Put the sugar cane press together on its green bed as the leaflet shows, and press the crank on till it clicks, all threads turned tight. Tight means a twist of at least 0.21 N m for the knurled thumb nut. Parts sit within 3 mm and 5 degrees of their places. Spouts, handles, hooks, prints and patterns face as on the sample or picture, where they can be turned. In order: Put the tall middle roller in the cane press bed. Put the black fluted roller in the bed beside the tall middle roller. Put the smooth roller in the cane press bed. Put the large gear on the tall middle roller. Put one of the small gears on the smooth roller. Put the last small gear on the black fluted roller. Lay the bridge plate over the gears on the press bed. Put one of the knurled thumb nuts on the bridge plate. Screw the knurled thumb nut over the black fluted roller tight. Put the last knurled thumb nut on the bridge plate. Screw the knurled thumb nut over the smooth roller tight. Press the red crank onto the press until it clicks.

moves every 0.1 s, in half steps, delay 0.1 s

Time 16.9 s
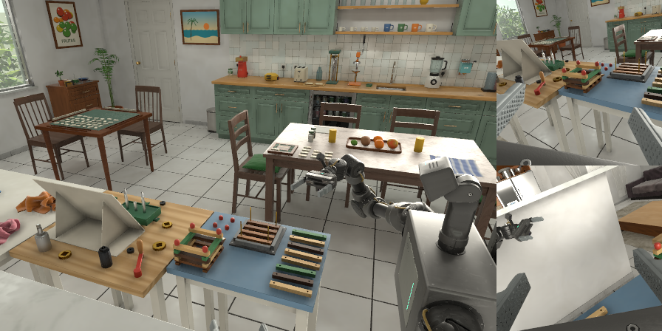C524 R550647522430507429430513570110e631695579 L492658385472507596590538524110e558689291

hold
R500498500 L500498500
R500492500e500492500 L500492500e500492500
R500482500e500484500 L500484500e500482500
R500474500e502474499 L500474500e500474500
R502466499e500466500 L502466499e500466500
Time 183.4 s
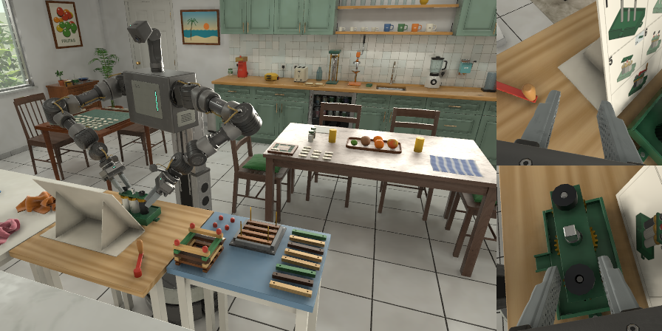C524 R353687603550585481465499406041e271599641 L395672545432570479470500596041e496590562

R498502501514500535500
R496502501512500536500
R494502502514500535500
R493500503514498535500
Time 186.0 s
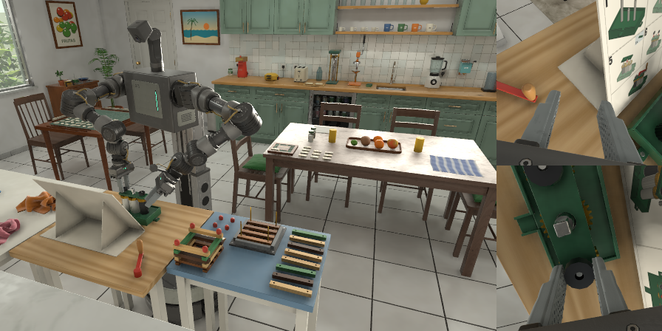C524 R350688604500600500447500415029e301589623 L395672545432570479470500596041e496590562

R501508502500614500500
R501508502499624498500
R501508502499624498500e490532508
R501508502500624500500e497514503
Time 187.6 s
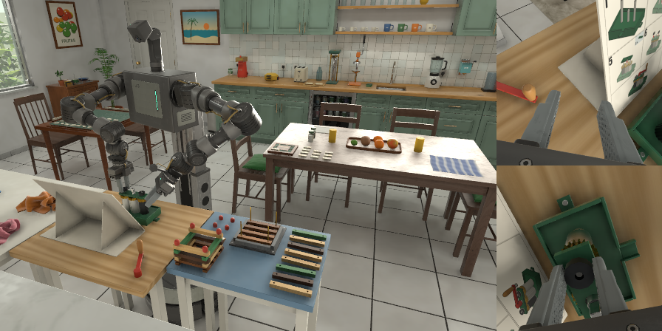C524 R350688604500600500566500575029e299595624 L395672545432570479470500596041e496590562

R502506499500620500500e502504499
R502506499500612500500e504502499
R502506499500594500510
R502506499500558500500
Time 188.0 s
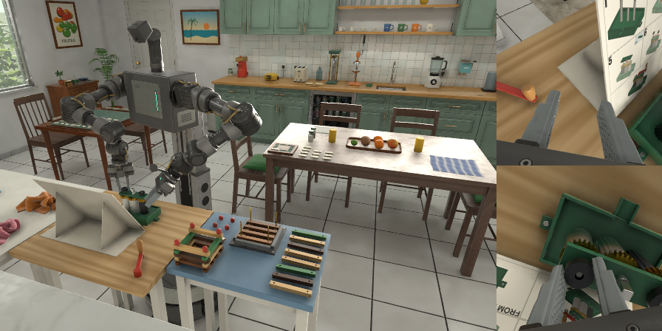C524 R350689604500600500599500512029e299596624 L395672545432570479470500596041e496590562

R500506500500526500500
hold
hold
hold
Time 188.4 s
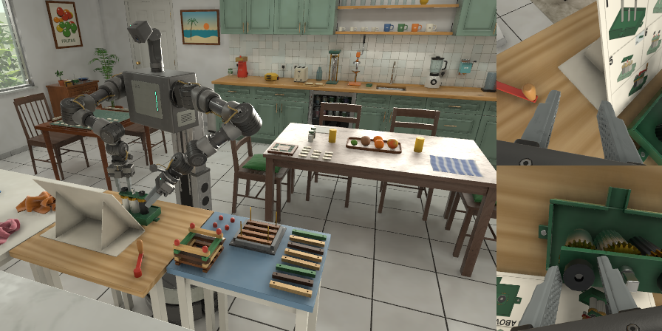C524 R350689604500600501600500500039e299597625 L395672545432570479470500596041e496590562

hold
hold
R500500500500464500500
R500500500500426500500
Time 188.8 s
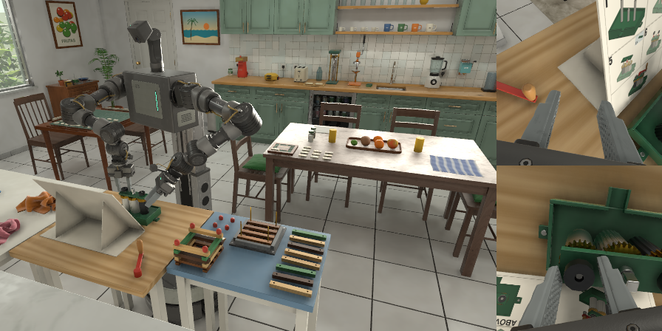C524 R350689604500600500600500507039e299597625 L395672545432570479470500596041e496590562

R500500500500396500500e512470491
R501500502500386500500
R501498502500380500500
R500498500500376500500
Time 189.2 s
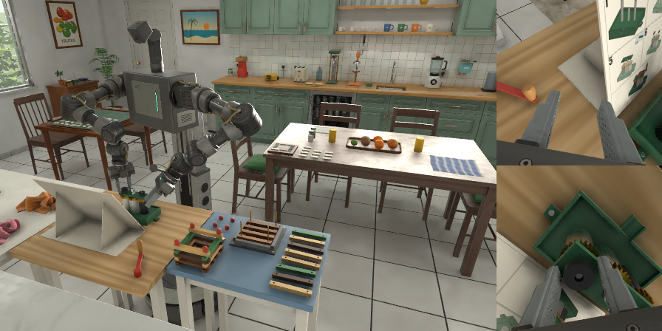C524 R350689604500600500569500573039e301591623 L395672545432570479470500596041e496591562

R500500500500376500500e504488499
R500500500500376500500
R500500500499378498500e498502501
R500500500499378498500
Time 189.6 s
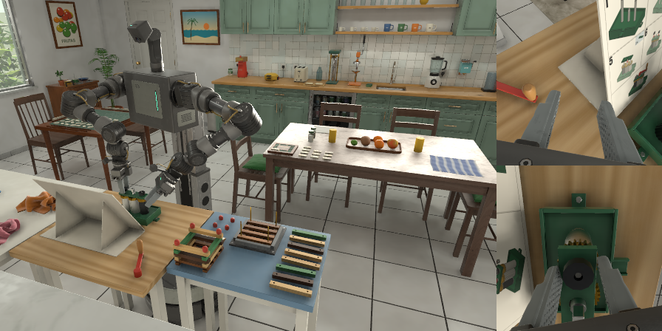C524 R351689604500600500491500600039e302589623 L395672545432570479470500596041e496590562

R498502501500378500500e498506501
R500500500500376500500
R500500500500378500500e500508500
R500498500500378500500
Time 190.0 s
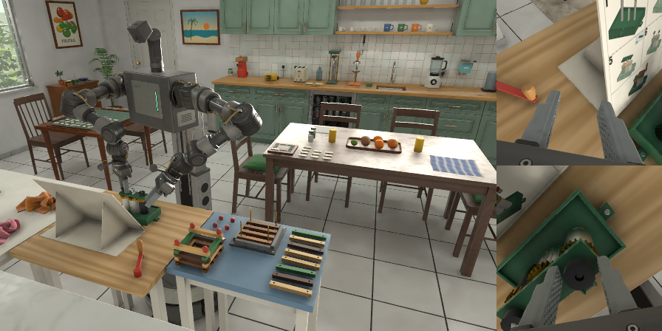C524 R350689604500600500421500561039e302588623 L395672545432570479470500596041e496590562

R499500503500378500500e498508501
R498500501500376500500
R498500501500376500500e496508501
R500500500500378500500
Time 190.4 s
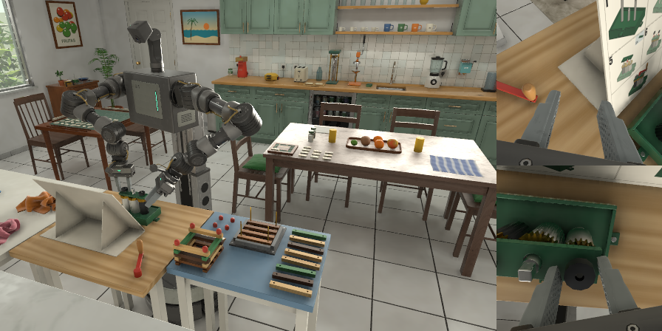C524 R350689604500600500402500482039e302589623 L395672545432570479470500596041e496590562

R501500502500378500500e500504500
R500500500499378498500e498498501
R500500500502376499500e498504501
R498500501500376500500e500500500
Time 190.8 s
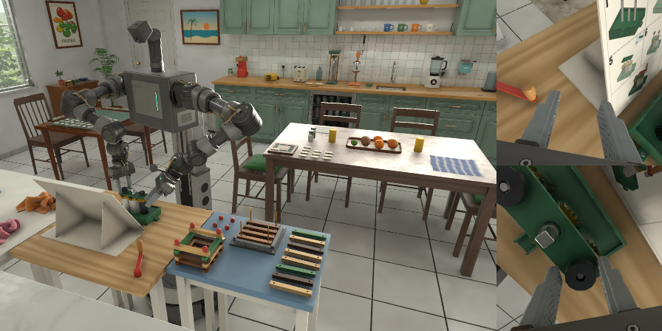C524 R350689604500600500447500415039e302589623 L395672545432570479470500596041e496590562

R500500500500378500500e502502499
R500498500499376498500e496496501
R501502502500376500500e500504500
R498500501500378500500e500500500
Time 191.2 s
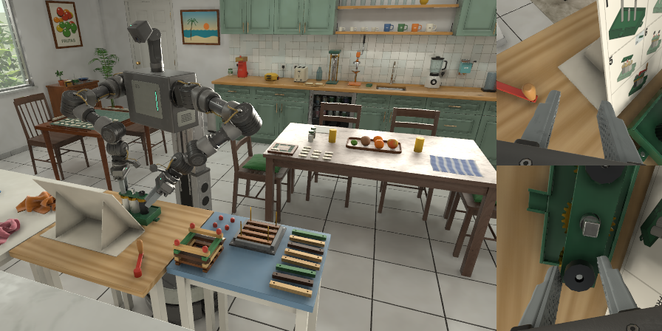C524 R350689604500600500528500404039e302589623 L395672545432570479470500596041e496590562

R500500500500388500500
R500498500500402500500
R500500500500438500500
hold
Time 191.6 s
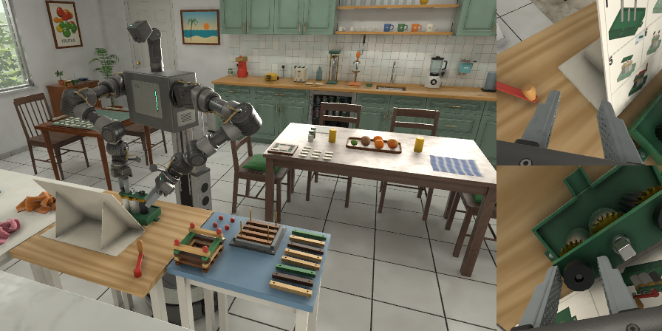C524 R350689604500600500580500440039e303586622 L395672545432570479470500596041e496590562

hold
R501500502500500500461
hold
hold
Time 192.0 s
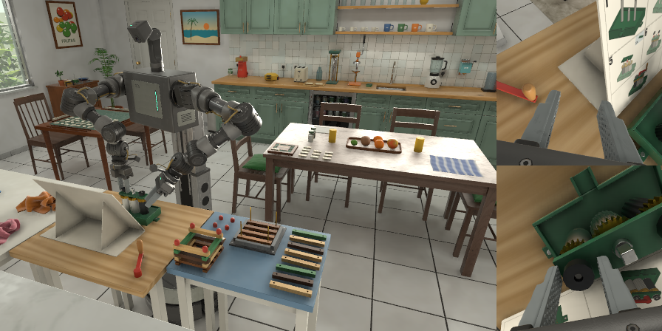C524 R350689604500600500581500442030e303586622 L395672545432570479470500596041e496590562

hold
R500500500500506500500
R500500500500540500500
R500500500500578500500
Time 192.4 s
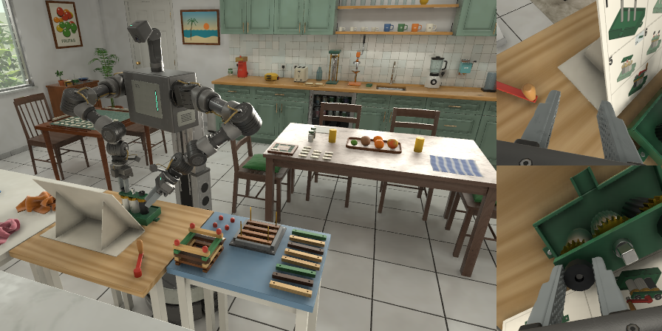C524 R350689604500600500576500435029e303587622 L395672545432570479470500596041e496590562

R500500500500608500500
R500500500500618500500
R500500500500622500500
R500500500500624500500
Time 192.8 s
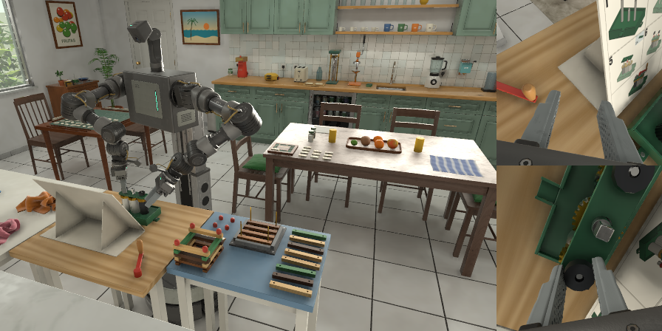C524 R350689604500600500510500400029e300593624 L395672545432570479470500596041e496590562

R500498500500624500500
R500498500500622500500e498506501
R501498502500622500500
R501498502500624500500e502496499
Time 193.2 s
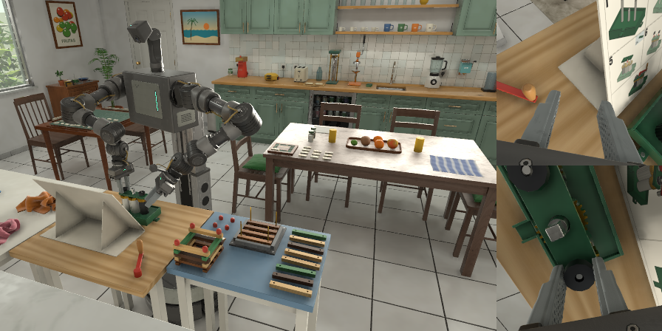C524 R350689604500600500433500426029e299596624 L395672545432570479470500596041e496591562

R501498502500624500500e502500499
R501498502500622500500e500496500
R501498502500622500500e500502500
R501498502500622500500e500496500
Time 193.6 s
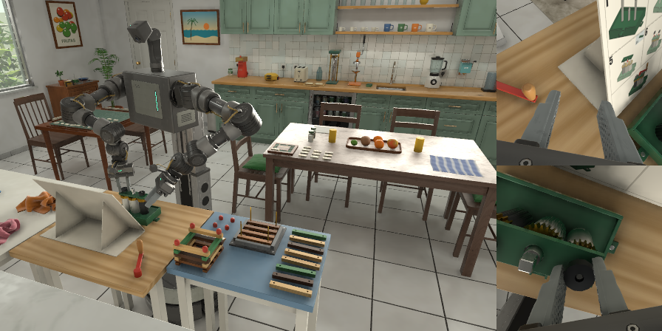C524 R350689604500600500400500501029e299596624 L395672545432570479470500596041e496590562

R501498502500622500500e502498499
R501498502500622500500e502500499
R501498502500624500500e500500500
R501498502500624500500e500504500
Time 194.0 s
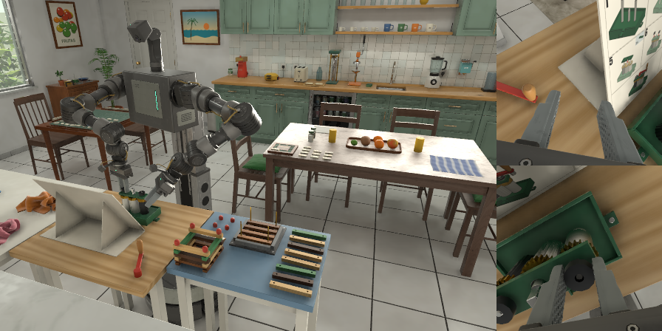C524 R350690604500600500433500574029e299596625 L395672545432570479470500596041e496590562

R501498502500624500500e502498499
R503498501500624500500e502502499
R503498501500624500500e505488496
R503498501500624500500
